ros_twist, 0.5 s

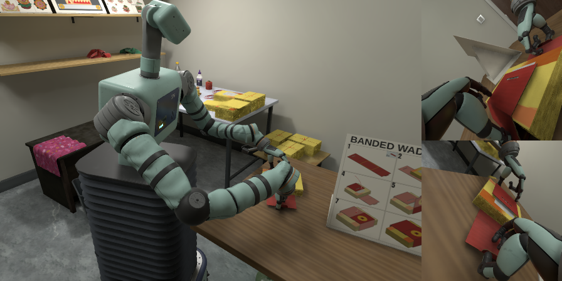R 531 -36 3, 0 -1 -100, 20 98 -1, 12, tips 14 23 89, 14 59 92, 5 37 62. L 527 161 30, 40 -17 -90, -82 36 -44, 47, tips 9 0 104, 13 -81 105, 5 -37 62. Base. Camera 493 -824 602, -24 87 -42, 96 27 1

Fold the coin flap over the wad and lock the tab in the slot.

right_twist: {linear: {x: 0.001, y: -0.002, z: 0.000}, angular: {x: -0.02, y: 0.00, z: -0.01}}
right_gripper: {position: 0.000}
right_thumb: {thumb_x: -0.001, thumb_y: 0.000, thumb_z: 0.002}
right_index: {index_x: -0.001, index_y: -0.004, index_z: 0.001}
right_middle: {middle_x: 0.000, middle_y: 0.000, middle_z: 0.000}
left_twist: {linear: {x: 0.000, y: 0.000, z: 0.000}, angular: {x: 0.00, y: 0.00, z: 0.00}}
left_gripper: {position: 0.044}
left_thumb: {thumb_x: 0.000, thumb_y: 0.000, thumb_z: 0.000}
left_index: {index_x: 0.000, index_y: 0.000, index_z: 0.000}
left_middle: {middle_x: 0.000, middle_y: 0.000, middle_z: 0.000}
cmd_vel: {linear: {x: 0.000, y: 0.000}, angular: {z: 0.000}}
